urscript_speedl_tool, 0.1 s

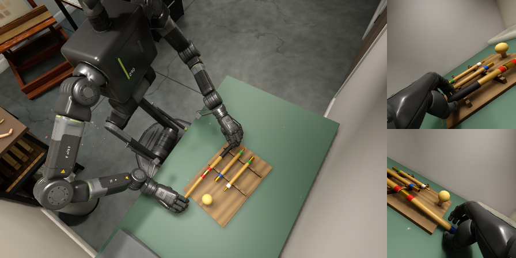R -166 1059 200, 46 88 -9, 73 -43 -54, 28, tips 18 27 124, 21 71 125, 4 71 125, -13 71 122, -28 73 110. L 65 1040 443, 17 85 -50, -55 50 67, 14, tips 14 -32 124, 21 -62 127, 3 -61 126, -12 -48 117, -28 -55 110. Base. Camera 1860, -10 89 45, 99 11 0

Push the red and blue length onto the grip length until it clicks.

speedl(in_tool([0.000, 0.000, 0.000, 0.00, 0.00, 0.00]), a=5) # right
rq_move(160) # right
set_thumb([-0.017, -0.016, 0.003]) # right
set_index([0.000, 0.000, 0.000]) # right
set_middle([0.000, 0.000, 0.000]) # right
set_ring([0.000, 0.000, 0.000]) # right
set_little([0.000, 0.000, 0.000]) # right
speedl(in_tool([0.000, 0.000, 0.000, 0.00, 0.00, 0.00]), a=5) # left
rq_move(255) # left
set_thumb([0.000, 0.000, 0.000]) # left
set_index([0.000, 0.000, 0.000]) # left
set_middle([0.000, 0.000, 0.000]) # left
set_ring([0.000, 0.000, 0.000]) # left
set_little([0.000, 0.000, 0.000]) # left
set_base([0.000, 0.000, 0.00])
